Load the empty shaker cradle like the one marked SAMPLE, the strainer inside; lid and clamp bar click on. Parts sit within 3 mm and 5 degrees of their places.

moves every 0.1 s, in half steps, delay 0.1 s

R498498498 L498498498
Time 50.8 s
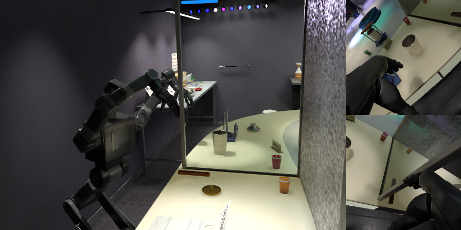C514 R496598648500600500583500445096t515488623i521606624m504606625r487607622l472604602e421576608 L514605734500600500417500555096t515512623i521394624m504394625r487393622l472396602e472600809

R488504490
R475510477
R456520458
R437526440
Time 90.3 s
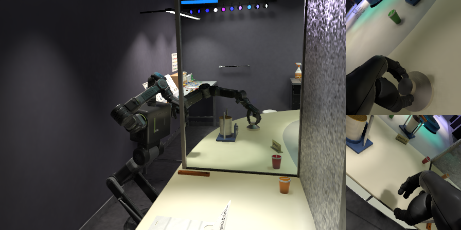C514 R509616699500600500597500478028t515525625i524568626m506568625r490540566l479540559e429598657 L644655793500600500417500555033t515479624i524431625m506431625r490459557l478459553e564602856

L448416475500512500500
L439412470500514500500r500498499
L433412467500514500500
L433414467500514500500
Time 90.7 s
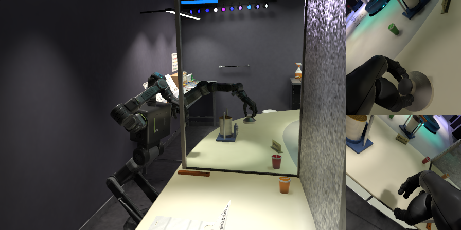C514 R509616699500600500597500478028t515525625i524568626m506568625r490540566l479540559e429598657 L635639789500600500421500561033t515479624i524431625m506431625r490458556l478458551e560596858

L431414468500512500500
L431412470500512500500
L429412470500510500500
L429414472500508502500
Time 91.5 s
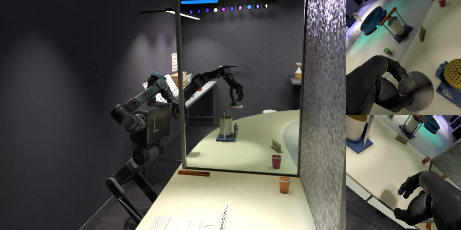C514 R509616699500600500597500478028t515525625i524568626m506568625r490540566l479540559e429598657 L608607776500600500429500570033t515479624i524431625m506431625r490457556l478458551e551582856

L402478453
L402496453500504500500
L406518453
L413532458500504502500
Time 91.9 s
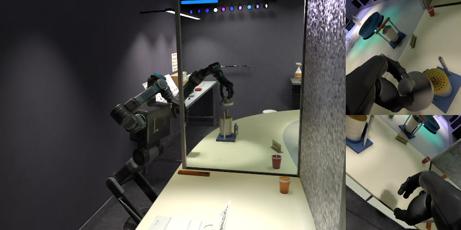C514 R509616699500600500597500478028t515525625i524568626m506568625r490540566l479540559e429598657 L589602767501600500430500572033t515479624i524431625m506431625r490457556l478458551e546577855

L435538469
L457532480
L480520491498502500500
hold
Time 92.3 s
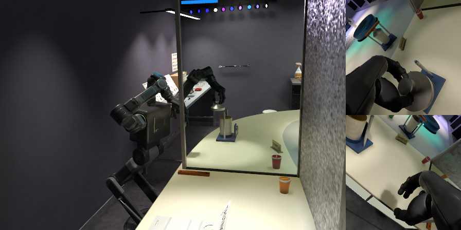C514 R508616698500600500597500478028t515525625i524568626m506568625r490540566l479540559e429598657 L575609760500600501431500573033t515479624i524431625m506431625r490457556l478458551e544574854

hold
hold
hold
hold
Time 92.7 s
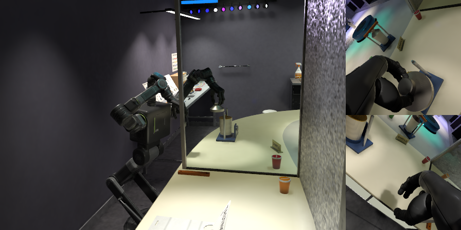C514 R509616699500600500597500478028t515525625i524568626m506568625r490540566l479540559e429598657 L574610760500600500432500573033t515479624i524431625m506431625r490457556l478458551e544574855

hold
L500498502
hold
hold
L500498502
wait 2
L518504495
L537512489
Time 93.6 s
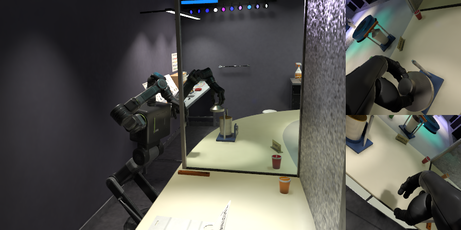C514 R509616699500600500597500478028t515525625i524568626m506568625r490540566l479540559e429598657 L575610760500600500432500573033t515479624i524431625m506431625r490457556l478458551e544574855

L552520482502500500500
L556524482
L542526486
L527526492
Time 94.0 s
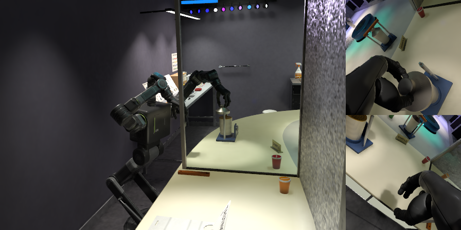C514 R509616698500600500597500478028t515525625i524568626m506568625r490540566l479540559e429598657 L585614757500600501432499573033t515479624i524431625m506431625r490457556l478458551e548576851

L512526496
L506526499
L502524502
L502520502
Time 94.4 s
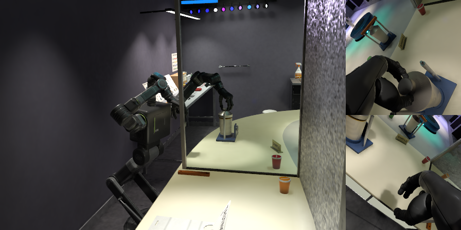C514 R509616698500600500597500478028t515525625i524568626m506568625r490540566l479540559e429598657 L588620756500600501432500573033t515479624i524431625m506431625r490457556l478458551e550577849

L500520500
L498518500
hold
hold
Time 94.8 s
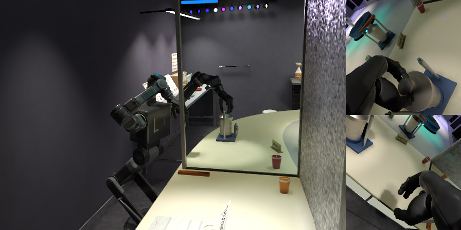C514 R509616698500600500597500478028t515525625i524568626m506568625r490540566l479540559e429598657 L588624756500600501432500573033t515479624i524431625m506431625r490457556l478458551e551578850

hold
L498500500t502467489i498516495m500515494
L498504500t504456482i497522493m499520491
L498508500t504456481i497523493m499521491
L500514502t505455480i497523492
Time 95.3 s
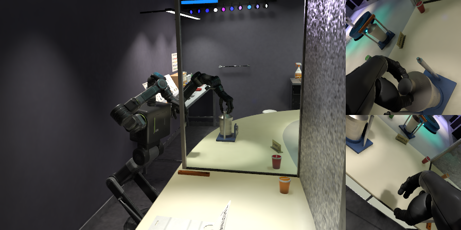C514 R509616698500600500597500478028t515525625i524568626m506568625r490540566l479540559e429598657 L588624756501600501432500573032t515478624i524431625m506432625r490457556l478458551e551578850

L500518502m500521491
L502522502t505456481i497524492
L502524502
L502524502
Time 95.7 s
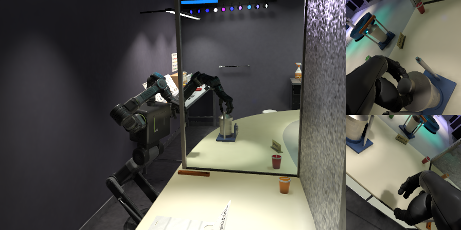C514 R508616699500600500597500478028t515525625i524568626m506568625r490540566l479540559e429598657 L588625756501600500432501574031t514477624i524431625m504432625r490457556l478458551e551579850

hold
L504522501
L504516501
L504508501
L502500502
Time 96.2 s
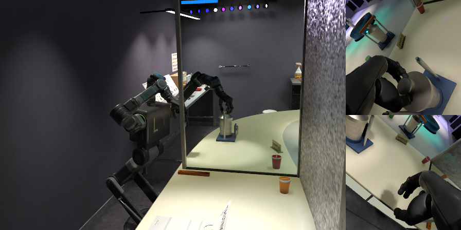C514 R508616699500600500597500478028t515525625i524568626m506568625r490540566l479540559e429598657 L588625756501600500432501573031t514477624i523431625m504432625r490457556l478458551e551579850

L502490502
L502484502
L500480502
hold
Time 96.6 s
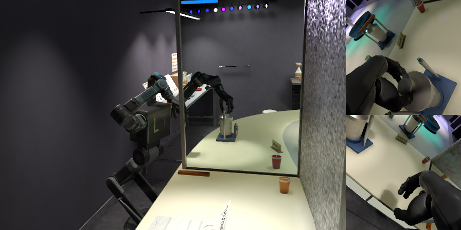C514 R509616698500600500597500478028t515525625i524568626m506568625r490540566l479540559e429598657 L588624756500600501432500573031t514477624i524431626m504432625r490457556l478458551e551578850

L496490501
hold
hold
hold
L498500500
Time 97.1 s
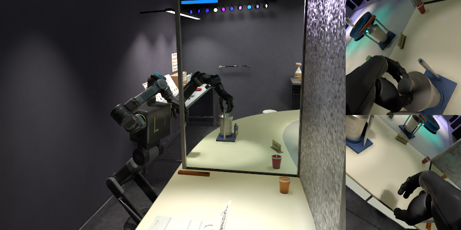C514 R509616698500600500597500478028t515525625i524568626m506568625r490540566l479540559e429598657 L588622756500600501432500573031t514477624i524431626m504432625r490457556l478458551e550578849

L498506500e507508503
L496510501
L498510500498500498500t504466488i498519494m501517493
Lt501488497i499506498m501506498
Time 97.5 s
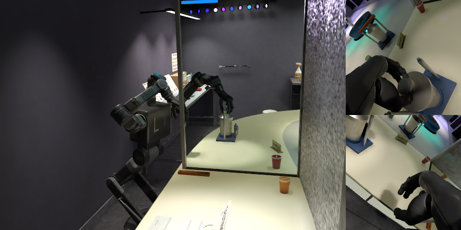C514 R509616698500600500597500478028t515525625i524568626m506568625r490540566l479540559e429598657 L588624755500600501432500573031t514477624i524431626m504431625r490457556l478458551e551579850

Lt500501500i500499500m500499500
Lt500501500i500498500
Lt500501500i500498500m499498500
Lt500501500i500498500m500498500
Lt500505500i500495500m500494500r500501501l500501501
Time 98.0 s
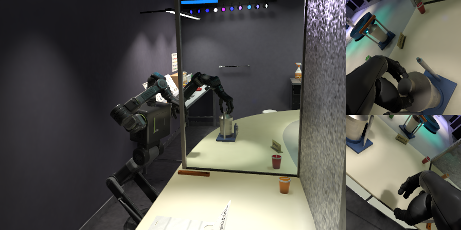C514 R509616699500600500597500478028t515525625i524568626m506568625r490540566l479540559e429598657 L588625755501600500432501573037t514481624i524428626m504429625r490457556l478458551e551579850

Lt501509500i500491500m501490500r500501502l500500503
L498498502t501507500i500493500m501492500r500502506l500501504
Lt501503500m502496500r500501504l501503504
Lt500499500r500503504l501502505
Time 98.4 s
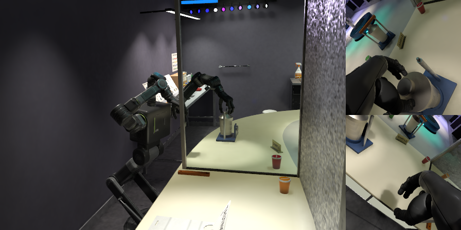C514 R509616698500600500597500478028t515525625i524568626m506568625r490540566l479540559e429598657 L588625755501600500432501573053t515488624i524420626m505420626r490459560l478459554e551579850

Lr500502503
Lt500499500r500501503
Ll500500502
hold
Lr500499501
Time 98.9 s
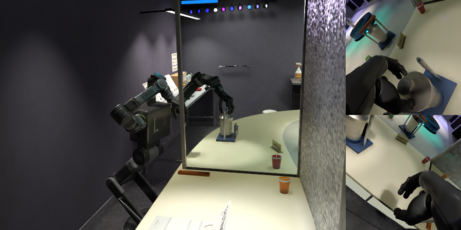C514 R509616698500600500597500478028t515525625i524568626m506568625r490540566l479540559e429598657 L588625756501600500432501573052t515487624i524420626m506420626r490461564l478461560e551579850

Lr500499501
Lr500499501
L498488500
L498468500
L495454507500498500500
L488456516500494500500
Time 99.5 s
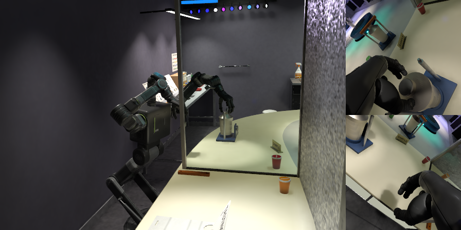C514 R509616698500600500597500478028t515525625i524568626m506568625r490540566l479540559e429598657 L588622755501600500432501573052t515487624i524420626m506420626r491460565l478461560e551579850

L475470536500484500500t500499500i500501500m500501500
L456482561500474500500t501489499i500505499m500505499r500500499l501500499
L445492581500466502500t500498500i500502500m500502500r500500501l501500500
L440498587500462502500t500491499i500505499m500505499r499500500l500500499
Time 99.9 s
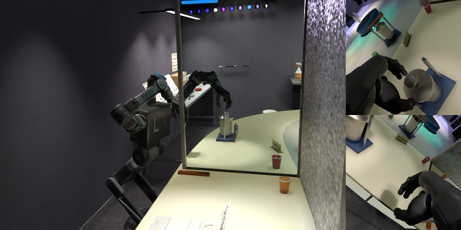C514 R509616698500600500597500478028t515525625i524568626m506568625r490540566l479540559e429598657 L583616762501600500425501566048t515484624i524421625m506421625r491460565l479461560e546576855

L444504585502460502500t499503500i500500501m500500501r499500501l500500501
L446506576502460500500
L453506567502460500500i500498500m500498500
L460504558500460502500e468502531
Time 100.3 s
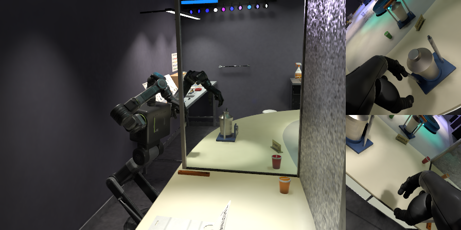C514 R508616699500600500597500478028t515525625i524568626m506568625r490540566l479540559e429598657 L572616779501600500410501544044t515482624i524423626m506423626r490460566l479461560e536577868

L461500554500462502500e471500522
L458498557502462502500l500500499e467498523
L456496559502460502500
L458494557502460502500
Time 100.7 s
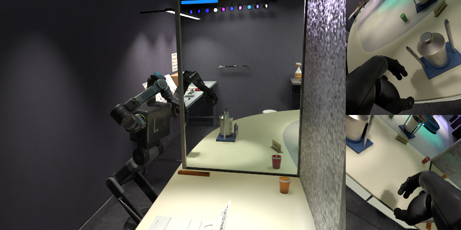C514 R508616699500600500597500478028t515525625i524568626m506568625r490540566l479540559e429598657 L564617791501600499402501518046t515484624i524423625m506422625r490460566l479461560e529577874

L463492550502462502500
L469492539502466502500
L478494527500476500500
L490496514500488500500
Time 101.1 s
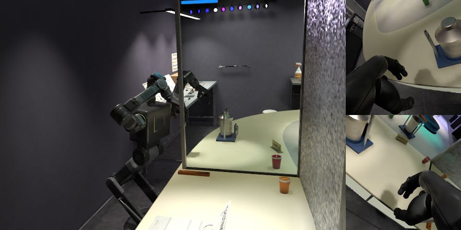C514 R508616699500600500597500478028t515525625i524568626m506568625r490540566l479540559e429598657 L556616801500600500400500492046t515484624i524423625m506422625r490460566l478461559e522576877

hold
hold
hold
hold
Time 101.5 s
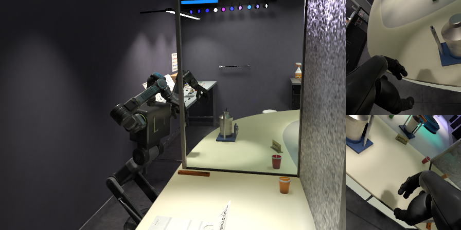C514 R508616699500600500597500478028t515525625i524568626m506568625r490540566l479540559e429598657 L554615803500600499401500486046t515484624i524423625m506422625r490460566l478461559e520576878

hold
hold
L502500498
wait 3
B500499500
B501496500
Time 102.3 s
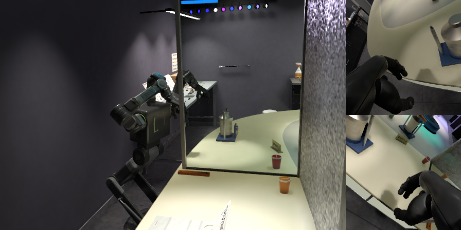C514 R508616699500600500597500478028t515525625i524568626m506568625r490540566l479540559e429598657 L555615802500600500401500487046t515484624i524423625m506422625r490460566l478461559e520575878

B501491500
B502486500
B503481500
B504476499
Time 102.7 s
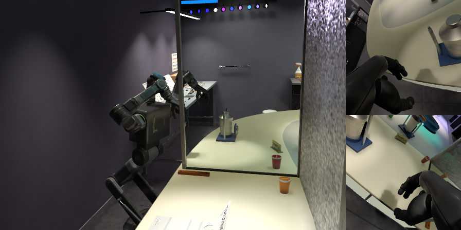C514 R507616696500600500597500478028t515525625i524568626m506568625r490540566l479540559e428598654 L554616800500600499401500487046t515484624i524423625m506422625r490460566l478461559e519575875

B504472499
B505468499
B505463500
B506459499
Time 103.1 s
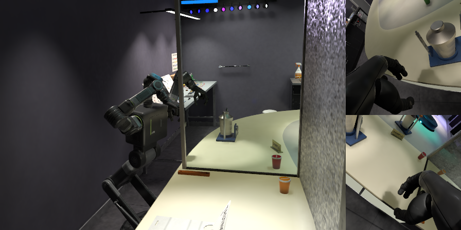C514 R502616685500600500597500477028t515525625i524568626m506568625r490540566l479540559e422598643 L549616789500600499401500487046t515484624i524423625m506422625r490460566l478461559e514575864

B507455499
B507451499
B508447499
B508444499
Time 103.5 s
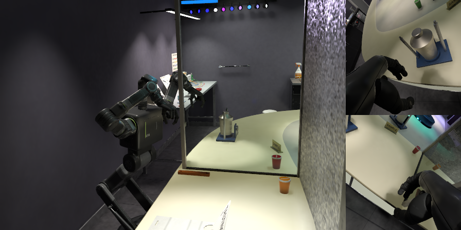C514 R494616668500600500597500477028t515525625i524568626m506568625r490540566l479540559e414598626 L541616772500600499401500487046t515484624i524423625m506422625r490460566l478461559e507575847

B509441499
B509438499
B510436498
B510433499
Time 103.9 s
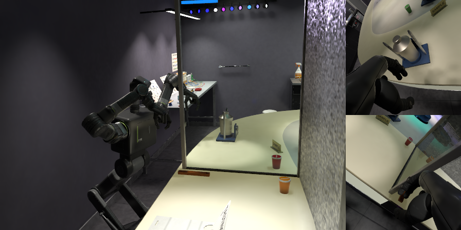C514 R483616646500600500597500477028t515525625i524568626m506568625r490540566l479540559e403598604 L530616749500600499401500487046t515484624i524423625m506422625r490460566l478461559e496575825

B510432499
B510430499
B511428498
B511427498
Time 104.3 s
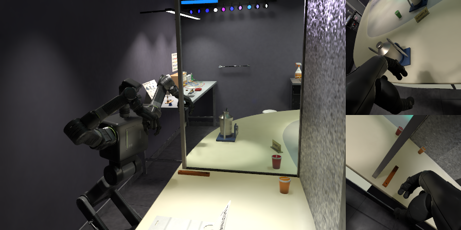C514 R470616620500600500597500476028t515525625i524568626m506568625r490540566l479540559e390598578 L518616723500600499401500488046t515484624i524423625m506422625r490460566l478461559e484575798

B511426498
B511425499
B511425499
B511426499
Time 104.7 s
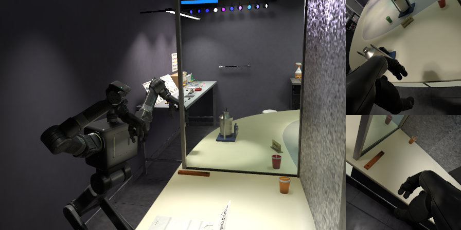C514 R456616591500600500597500476028t515525625i524568626m506568625r490540566l479540559e376598550 L504616694500600499401500488046t515484624i524423625m506422625r490460566l478461559e471575770

B511426498
B511427498
B510429498
B510430499
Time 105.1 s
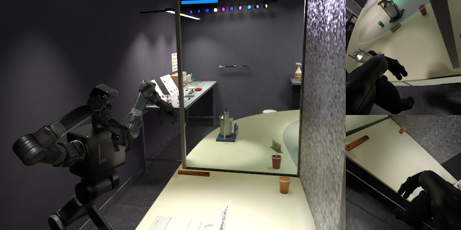C514 R442616563500600500597500476028t515525625i524568626m506568625r490540566l479540559e362598522 L490615665500600500401500489046t515484624i524423625m506422625r490460566l478461559e458575741

B510432499
B510434499
B510435499
B509439499
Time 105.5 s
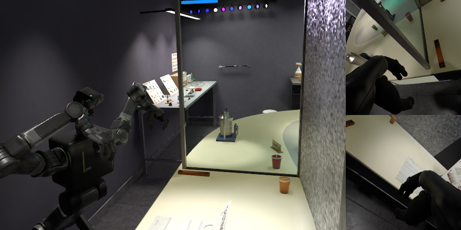C514 R428616536500600500597500475028t515525625i524568626m506568625r490540566l479540559e348598496 L477615639500600500401500489046t515484624i524423625m506422625r490460566l478461559e445575715

B509441499
B508446499
B507449499
B507452499
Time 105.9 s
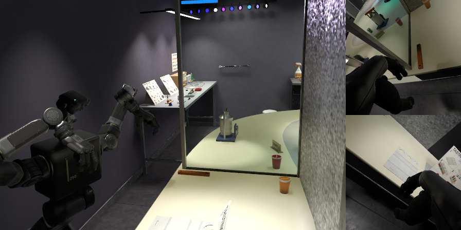C514 R417616513500600500597500475028t515525625i524568626m506568625r490540566l479540559e337598474 L466615616500600500401500489046t515484624i524423625m506422625r490460566l478461559e434575693

B507455499
B506459499
B505464499
B505469499
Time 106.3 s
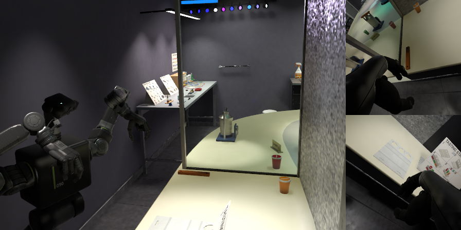C514 R408616496500600500597500475028t515525625i524568626m506568625r490540566l479540559e328598457 L457615599500600500401500490046t515484624i524423625m506422625r490460566l478461559e426575675

B504473499
B503477500
B503482500
B502487500
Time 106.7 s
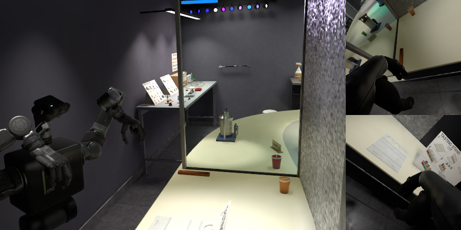C514 R402616486500600500597500474028t515525625i524568626m506568625r490540566l479540559e322598446 L452615588500600500401500490046t515484624i524423625m506422625r490460566l478461559e420576664

B501492499
hold
hold
hold
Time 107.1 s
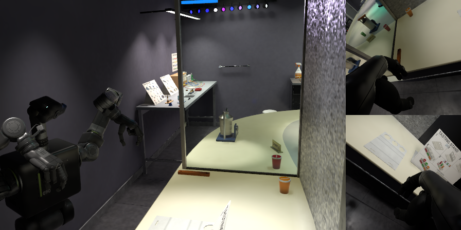C514 R400616482500600500597500474028t515525625i524568626m506568625r490540566l479540559e320598443 L450615584500600500401500490046t515484624i524423625m506422625r490460566l478461559e419575661

hold
hold
hold
L521512502500490500500
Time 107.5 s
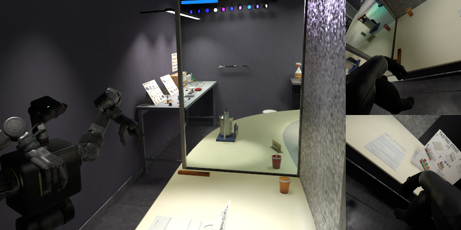C514 R401616483500600500597500474028t515525625i524568626m506568625r490540566l479540559e320598443 L450616585500600499401500490046t515484624i524423625m506422625r490460566l478461559e419575661

L542524509500478500500
L563538513500466500500
L572542516500462500500
L578546516500460500500
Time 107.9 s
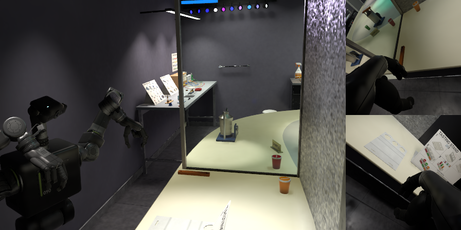C514 R401616483500600500597500474028t515525625i524568626m506568625r490540566l479540559e320598443 L457620586500600499403500477046t515484624i524423625m506422625r490460566l478461559e421575659

L578546516500458500500
L580548518500458500500
L581548520502458498500
L581550522502460498500e548506463
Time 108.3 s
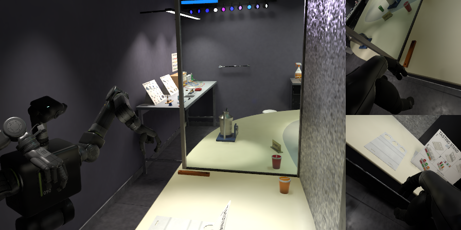C514 R401616483500600500597500474028t515525625i524568626m506568625r490540566l479540559e320598443 L473629590499600499413499450046t515484624i524423625m506422625r490460566l478461559e427573652

L583552522500460498500e564526470
L587556523500458500500e566532470
L590556525500458500500
L590556525500458500500
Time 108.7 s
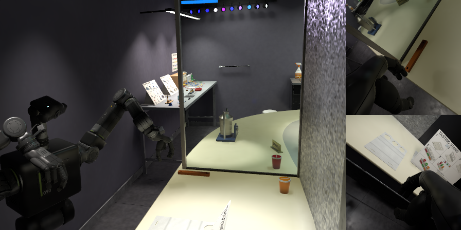C514 R401616482500600500597500474028t515525625i524568626m506568625r490540566l479540559e320598443 L490640594500600499431499428046t515484624i524423625m506422625r490460566l478461559e438576646

L587554523500460498500
L587556523500460498500e559538455
L585556523500460498500e562552458
L571548520500468498500e551546465
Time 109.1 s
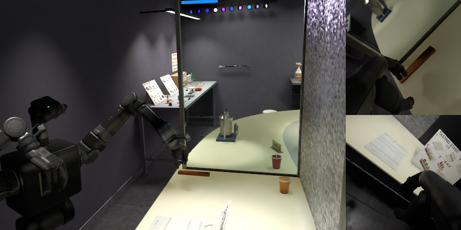C514 R401616482500600500597500474028t515525625i524568626m506568625r490540566l479540559e320598443 L509652599499600500454499411046t515484624i524423625m506422625r490460566l478461559e450582636

L551534515500478498500
L528514507500488498500
hold
hold
